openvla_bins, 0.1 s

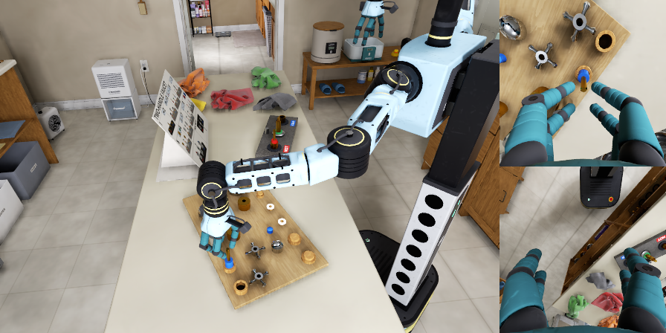R 465 -506 1294, 4 80 60, -70 45 -55, 112, tips 19 -66 131, 19 66 131, -19 66 131, -19 -66 131. L -72 207 856, 4 80 60, -53 53 -66, 22, tips 19 19 131, 19 -18 131, -19 -19 131, -19 19 131. Base. Camera 767, -4 -80 -61

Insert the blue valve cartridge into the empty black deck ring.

128 128 128 128 128 128 255 128 128 128 128 128 128 128 128 128 128 128 128 128 128 128 128 128 128 46 128 126 128 128 130 128 128 130 128 128 126 128 128 128 128
